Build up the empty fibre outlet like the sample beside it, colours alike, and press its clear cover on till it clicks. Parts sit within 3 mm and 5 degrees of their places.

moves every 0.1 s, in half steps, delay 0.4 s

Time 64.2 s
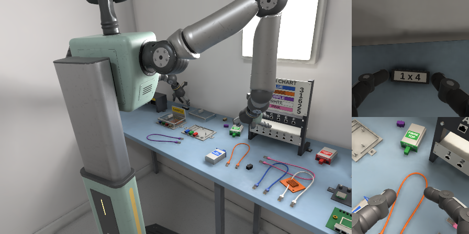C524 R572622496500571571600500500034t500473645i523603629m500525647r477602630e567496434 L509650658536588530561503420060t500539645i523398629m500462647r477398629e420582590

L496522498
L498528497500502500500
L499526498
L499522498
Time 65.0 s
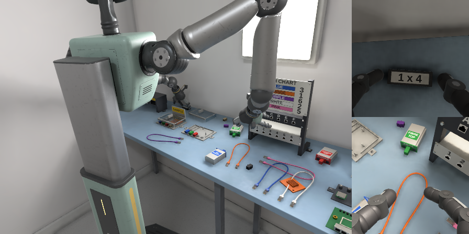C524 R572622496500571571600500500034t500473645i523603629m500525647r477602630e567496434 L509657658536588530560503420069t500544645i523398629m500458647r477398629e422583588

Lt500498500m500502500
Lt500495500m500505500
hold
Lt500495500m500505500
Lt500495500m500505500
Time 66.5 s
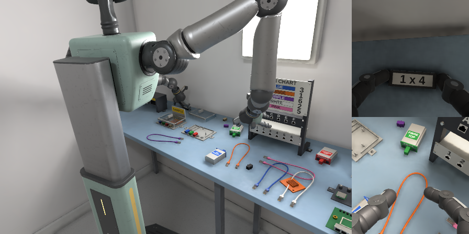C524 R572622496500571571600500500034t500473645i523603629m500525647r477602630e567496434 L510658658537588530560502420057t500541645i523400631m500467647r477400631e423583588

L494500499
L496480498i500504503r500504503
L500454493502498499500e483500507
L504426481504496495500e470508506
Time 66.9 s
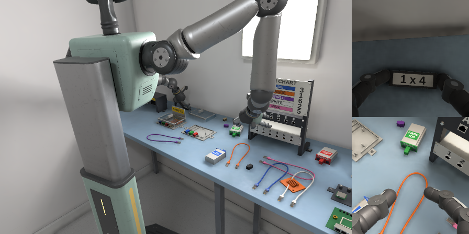C524 R572622495500571571600500500034t500473645i523603629m500525647r477602630e567496434 L510658658537588530560502420057t500541645i523406636m500467647r477406636e423583588

L502412464505494494500i500501500r500501500e466518499
L493410451505488494500i500499499r500499499e463532489
L480418443506484491500e467554467
L461434440504482492500t500495499i500501500r500501500e474574440
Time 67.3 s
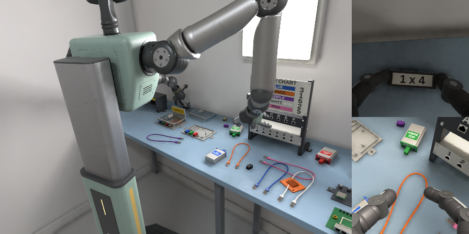C524 R572622496500571571600500500034t500473645i523603629m500525647r477602630e567496434 L510654658537588530561502420057t500540645i523411640m500467647r477411640e420583589

L442448440505478494500e483580419
L425464447505476497500e487578407
L414478452502476499500e485570404
L408492459500476500500
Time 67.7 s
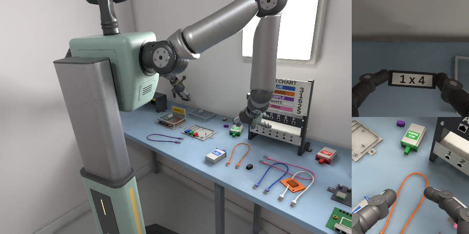C524 R572622496500571571600500500034t500473645i523603629m500525647r477602630e567496434 L507633647538584539569503427057t500540645i523412640m500467647r477412640e410596581

L403500465498476501500
L401508473497478502500
L400518479497480502500
L404526484497482502500
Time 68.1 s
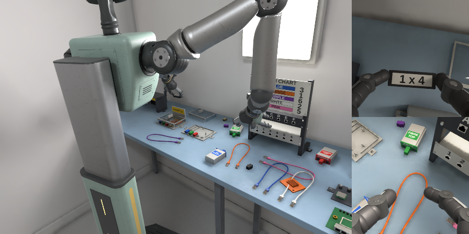C524 R572622495500571571600500500034t500473645i523603629m500525647r477602630e567496434 L490626637533582548581503441056t500540645i523414641m500466647r477414641e406611561

L400530489495482503500
L402536495492484503500
L405544500492484503500e475510467
L409552505492486503500e460504481
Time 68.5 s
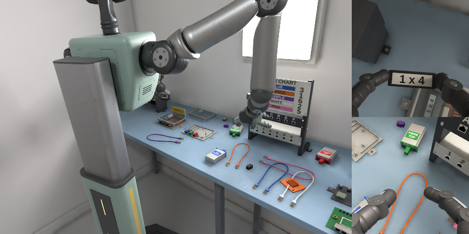C524 R572622496500571571600500500034t500473645i523603629m500525647r477602630e567496434 L468629632524583551589503455056t500540645i523414640m500466647r477414640e398618548

L413556511492488503500e447500490
L423562514492490503500e434498496
L435562515495492503500e430494500
L450552512e435490504
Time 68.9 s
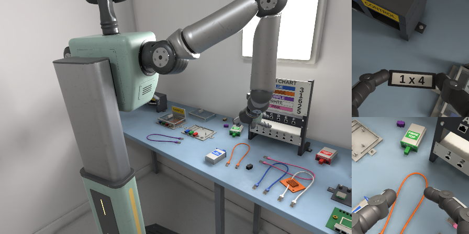C524 R572622495500571571600500500034t500473645i523603629m500525647r477602630e567496434 L447638631516586549594502466056t500540645i523414640m500466647r477414640e391620539

L467540508500496500500e445488509
L483526504e462490509
L493516500e477492509
L499512498
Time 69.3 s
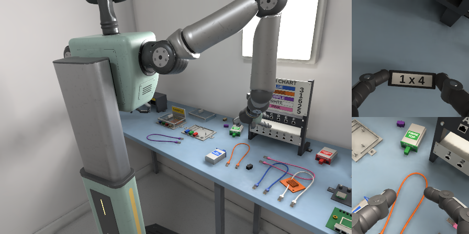C524 R572622496500571571600500500034t500473645i523603629m500525647r477602630e567496434 L431652634511588546596503472056t500540645i523414640m500466647r477414640e377619539

L499510498
hold
L497500499
hold
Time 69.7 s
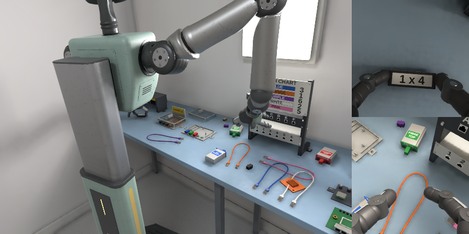C524 R572622496500571571600500500034t500473645i523603629m500525647r477602630e567496434 L429657635510588546596503473056t500540645i523414640m500466647r477414640e370617541

hold
Lt500498500m500504499
Lt500501500m500501500
L499496498m500499500
Lt500501500
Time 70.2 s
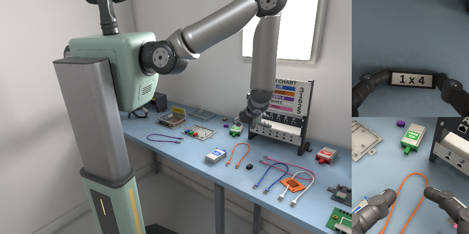C524 R572622496500571571600500500034t500473645i523603629m500525647r477602630e567496434 L429658635510588546596503473057t500540645i523414640m500466647r477414640e369617541

L497498499t500501500m500499500
Lm500499500
Lt500505500i500499499m500495500r500499499
Li500492495m500493500r500492495
Li500488492r500488492
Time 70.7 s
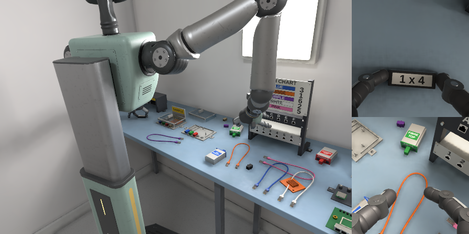C524 R572622496500571571600500500034t500473645i523603629m500525647r477602630e567496434 L429658635510588546596503473060t500542645i523414640m500465647r477414640e370617541

Lt500501500i500488492r500488492
L500488500500504500500t500499500i500491493r500491493
L500470500500508500500
L498462501502520499500i500497497r500497497
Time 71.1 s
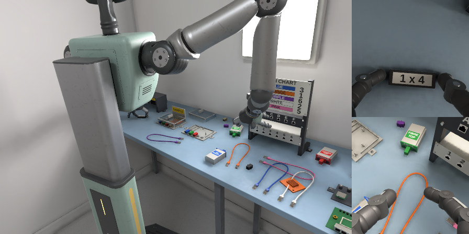C524 R572622496500571571600500500034t500473645i523603629m500525647r477602630e567496434 L429658635510588546596503473069t500545645i523407637m500459647r477407637e369617541

L496464501506538498500e558512492
L496472501508552497500t500497500i500498499m500503500r500498499e548504510
L492478503508562497500t500493500m500507500e506492537
L492486503508568497500t500490500m500510500e439474556
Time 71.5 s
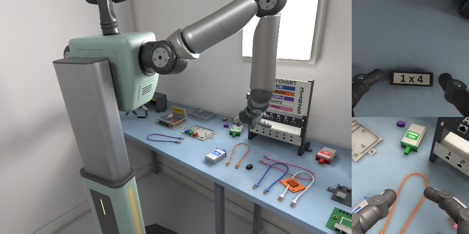C524 R572622496500571571600500500034t500473645i523603629m500525647r477602630e567496434 L429653635514588546594503466070t500545645i523399630m500458647r477399630e377619538

L492492503507570495500t500488500m500511500e396460564
L491496501505572494500t500488500m500512500e388446567
L492498503504570492500t500488500m500512500e401436568
L492500506504570492500t500489500m500506500e417428574
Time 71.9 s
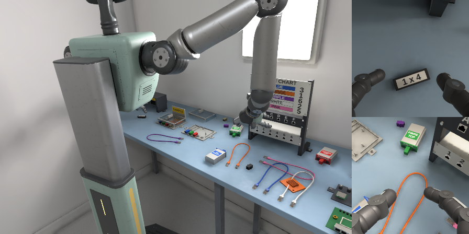C524 R572622496500571571600500500034t500473645i523603629m500525647r477602630e567496434 L429648636532585542574505433062t500541645i523397628m500462647r477397628e381619541

L493504505504570492500t500495500m500505500e439422581
L493506505503564491500t500499500e461424580
L492508506502556492500t500497499i500502502m500508498r500502502e483430575
L491508504501542494500t500498500i500501500m500501500r500501500e497444563
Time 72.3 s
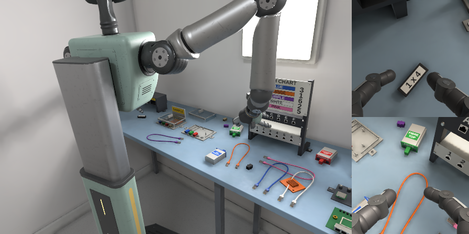C524 R572622496500571571600500500034t500473645i523603629m500525647r477602630e567496434 L428648636556581519523507403034t500527645i523397629m500476647r477397629e356604559

L492506503501530497500t500497499m500503499e504458548
L496506501501518497500t500499500i500499499m500498500r500499499e506474530
L497502499i500496496r500496496
L498500497500502500500i500496496r500496496
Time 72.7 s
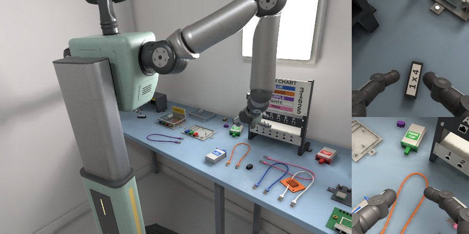C524 R572622496500571571600500500034t500473645i523603629m500525647r477602630e567496434 L428649636564577494481508402026t500524645i523398630m500481646r477398630e351590575

hold
Li500498498r500498498
hold
Li500498498r500498498
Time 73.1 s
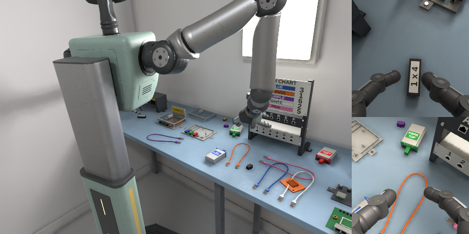C524 R572622496500571571600500500034t500473645i523603629m500525647r477602630e567496434 L427650636564576489473509404026t500523645i523400632m500479646r477401632e351586579

L502500499
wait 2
Li500497498r500497498
hold
L499500498i500496496r500496496
L503510493i500497497r500497497e499496503
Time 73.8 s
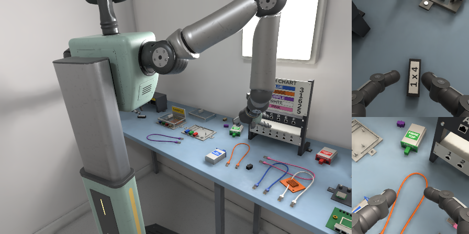C524 R572622496500571571600500500034t500473645i523603629m500525647r477602630e567496434 L428650636564576489473509404027t500523645i523402633m500479646r477402633e352586579

L505520489500502500500e498494504
L503528491e497492507
L501530497r500499499e500492507
L499528498e502494506
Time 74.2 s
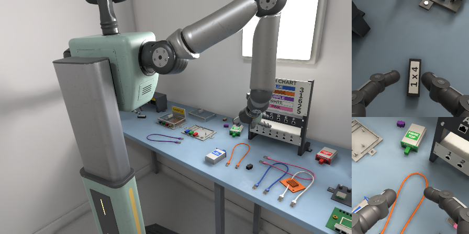C524 R572622496500571571600500500034t500473645i523603629m500525647r477602630e567496434 L428651636564576489473508404027t500523645i523399631m500479646r477399631e351586579

L499522498e503498505
L498510497
hold
L497504499
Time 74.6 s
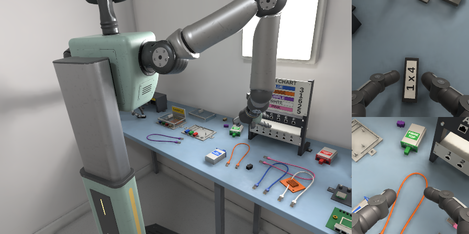C524 R572622496500571571600500500034t500473645i523603629m500525647r477602630e567496434 L429658635563576488472508404027t500523645i523398629m500479646r477398629e351584580

L497504499t500499500m500501500
Lt500496500m500504500
hold
Lm500504500
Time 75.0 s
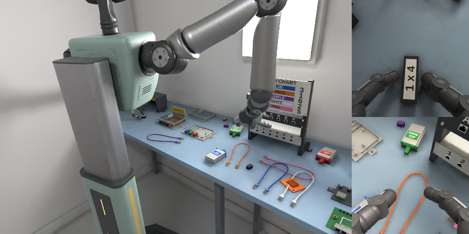C524 R572622496500571571600500500034t500473645i523603629m500525647r477602630e567496434 L429658635564576488472508404026t500523645i523398629m500479646r477397629e351584580

Lt500496500m500504500
Lt500496500m500504500
Lm500504500
Lt500498500i500501501m500503499r500501501
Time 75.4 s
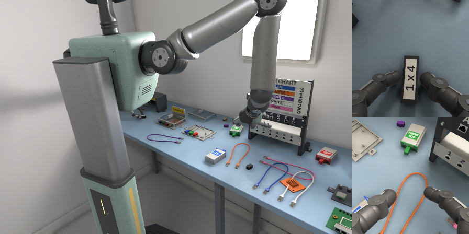C524 R572622496500571571600500500034t500473645i523603629m500525647r477602630e567496434 L429659635564576488472508404021t500521645i523398629m500483646r477397629e351584580

Lt500497499i500505504m500506498r500505504
Li500506505r500506505
Lt500495499i500506505m500507498r500506505
Li500506505r500506505
Li500507505m500506498r500506505
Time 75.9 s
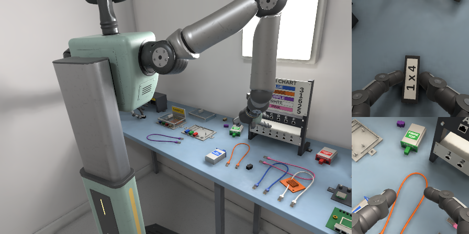C524 R572622496500571571600500500034t500473645i523603629m500525647r477602630e567496434 L429658635564576488472508404018t500519645i523399630m500485647r477399630e351584580

L498500497i500506504r500507505
L498480489
L498456480502498499500t500496499i500504502m500505498r500503502e464484486
L507440454502492499500i500502501e442480469
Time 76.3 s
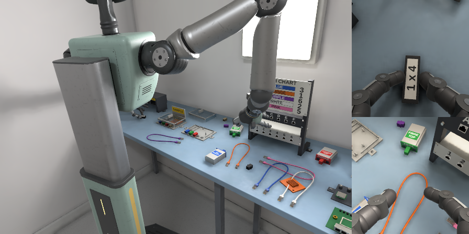C524 R572622496500571571600500500034t500473645i523603629m500525647r477602630e567496434 L429658635564576488472508404017t500519645i523405636m500485647r477405635e351584580

L522438422500486500500i500499500
L544446405500478500500t500497499r500500499
L565456400499474498500r500499499
L578468402501470497500i500499499
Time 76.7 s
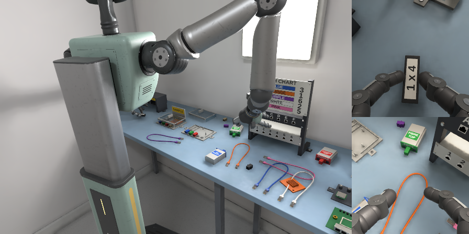C524 R572622496500571571600500500034t500473645i523603629m500525647r477602630e567496434 L429651630564576490475509404017t500519645i523412640m500485647r477410639e343581576

L585478408501468497500i500498498
L590486412499468498500
L594490418499468498500i500500499
L599496425499466498500
